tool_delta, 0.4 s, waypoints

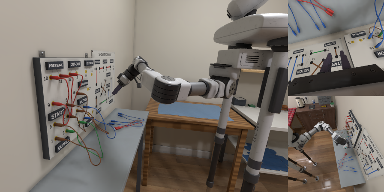R -160 214 923, -61 79 7, -14 -1 -99, 26. Base. Camera 1247, 1 24 97, 100 -6 0

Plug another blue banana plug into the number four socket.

R543425559500503500500 B500500500
